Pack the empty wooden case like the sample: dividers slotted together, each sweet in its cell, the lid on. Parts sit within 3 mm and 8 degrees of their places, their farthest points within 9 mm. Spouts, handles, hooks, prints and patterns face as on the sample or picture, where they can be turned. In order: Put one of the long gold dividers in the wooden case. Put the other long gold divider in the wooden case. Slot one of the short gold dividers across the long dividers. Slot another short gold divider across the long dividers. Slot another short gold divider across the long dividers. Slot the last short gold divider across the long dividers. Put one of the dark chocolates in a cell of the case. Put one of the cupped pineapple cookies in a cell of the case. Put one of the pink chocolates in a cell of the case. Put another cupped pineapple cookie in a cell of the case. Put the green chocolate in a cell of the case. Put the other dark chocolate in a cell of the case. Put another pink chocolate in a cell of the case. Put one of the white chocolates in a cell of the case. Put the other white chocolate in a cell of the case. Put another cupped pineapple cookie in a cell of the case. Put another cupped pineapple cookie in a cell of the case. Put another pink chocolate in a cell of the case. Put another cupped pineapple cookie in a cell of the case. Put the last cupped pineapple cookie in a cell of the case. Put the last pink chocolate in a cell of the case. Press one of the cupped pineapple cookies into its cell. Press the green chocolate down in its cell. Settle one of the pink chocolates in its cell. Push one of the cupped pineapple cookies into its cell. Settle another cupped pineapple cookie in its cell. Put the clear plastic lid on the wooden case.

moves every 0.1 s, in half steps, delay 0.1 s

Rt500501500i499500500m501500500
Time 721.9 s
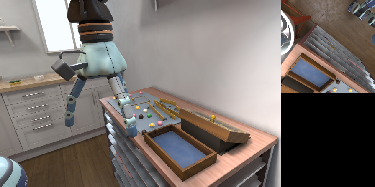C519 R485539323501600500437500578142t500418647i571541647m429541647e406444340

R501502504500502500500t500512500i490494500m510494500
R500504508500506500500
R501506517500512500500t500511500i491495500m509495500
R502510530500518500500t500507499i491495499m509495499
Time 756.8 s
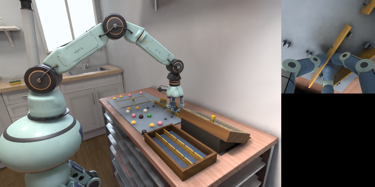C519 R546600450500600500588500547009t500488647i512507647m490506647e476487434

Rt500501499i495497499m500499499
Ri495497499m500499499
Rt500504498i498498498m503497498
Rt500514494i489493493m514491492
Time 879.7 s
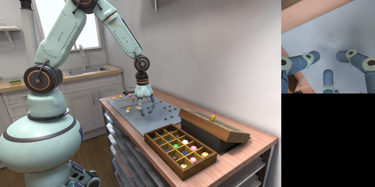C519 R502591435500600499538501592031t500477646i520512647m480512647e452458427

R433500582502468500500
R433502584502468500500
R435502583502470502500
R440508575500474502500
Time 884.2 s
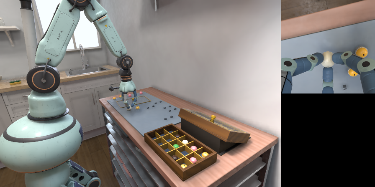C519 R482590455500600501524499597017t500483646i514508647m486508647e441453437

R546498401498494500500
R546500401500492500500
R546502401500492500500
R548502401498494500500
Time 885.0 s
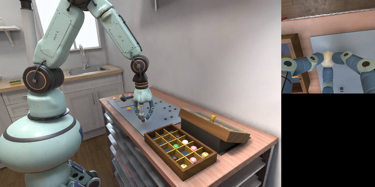C519 R503589411500600501513499599017t500483646i514508647m486508647e451457418

R548500401498494500500
R546500401498494500500
R546502403500492500500
R544504407500494500500
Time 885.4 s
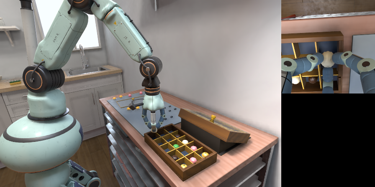C519 R514589389500600500508500600017t500483646i514508647m486508647e457462408

R541508416498496500500
R532512433498496498500
R521514458
R511514479
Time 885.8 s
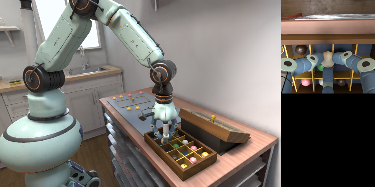C519 R522592372500600501504499600017t500483647i514508647m486508647e464470397

R503510492
hold
R500500502
hold
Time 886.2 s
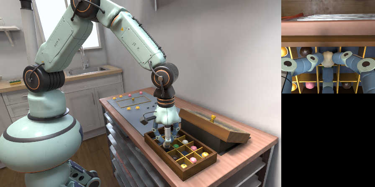C519 R522593371500600500504500600017t500483646i514508647m486508647e465471397

hold
hold
R500510500
R502520500
R502522500
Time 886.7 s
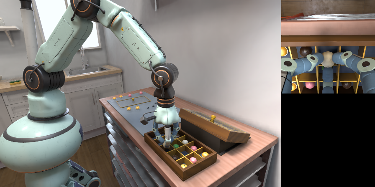C519 R522595371500600500504500600017t500483646i514508647m486508647e466472396

R500516500t500506497i494496497m506496497
R500510502
hold
R500500500
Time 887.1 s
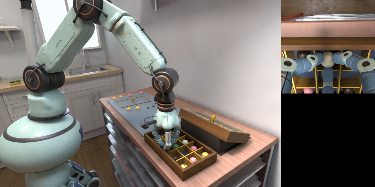C519 R523597371500600500504500600017t500483646i514508647m486508647e467473396

hold
Rt500504498i495497497m505497497
Rt500501499i498499499m502499499
Rt500499500i501501500m499501500
Rt500497500i503502500m497502500
Rt500495500i504503500m496503500
Rt500494500i505503500m494503500
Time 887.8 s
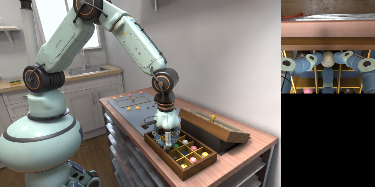C519 R523597371500600500504500600020t500481646i516509647m485509647e467473396

Rt500497500m496502500
Rt500498500m497502500
R500500500t500499501
R500492500i502502501m497502501
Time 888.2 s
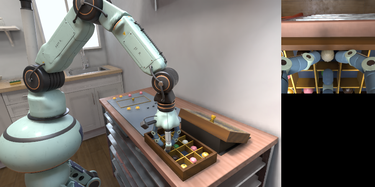C519 R523597371500600500504500600028t500477646i519511646m481511646e467473396

R500480502
R494474517i500501500m499501500
R489472539500502500500
R482478566500506500500i499499500m501500500
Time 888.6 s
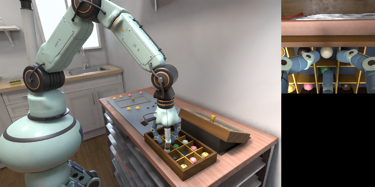C519 R522594373500600500504500600032t500476647i521512647m479512647e465471398

R475488588500506500500
R472494599500506502500
R469498603500508502500
R469500605500508500500
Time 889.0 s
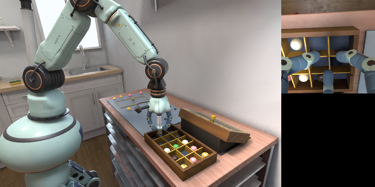C519 R517591390500600500508500600031t500476647i520512647m479512647e460464407

R469500605502506500500
R469500605502506500500
R469500605502508500500
R471500605500508500500
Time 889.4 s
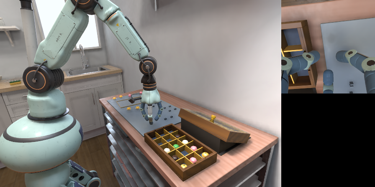C519 R510591414500600500514500599031t500476647i520511647m480512647e456460418

R469500607500506502500
R471500603502506500500
R471500603502508500500
R469500605502508500500
